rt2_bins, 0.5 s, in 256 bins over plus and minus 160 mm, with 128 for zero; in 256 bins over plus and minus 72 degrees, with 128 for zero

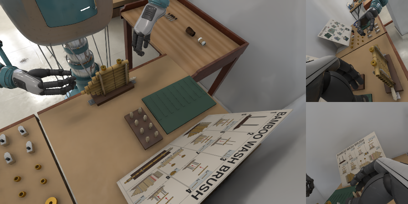R 394 -131 171, 9 97 -24, 99 -6 10, 24, tips 15 27 124, 24 67 126, 6 67 125. L 420 124 191, 0 1 -100, -45 89 1, 23, tips 15 -28 124, 24 -66 125, 6 -66 125. Base. Camera 802 -163 586, -39 39 -84, 60 80 9

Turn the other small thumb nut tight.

0 128 128 128 128 128 128 191 128 128 128 128 128 128 128 128 128 116 89 122 128 128 192 196 128 128 128 128 128 128 128 128 128 128 128 128
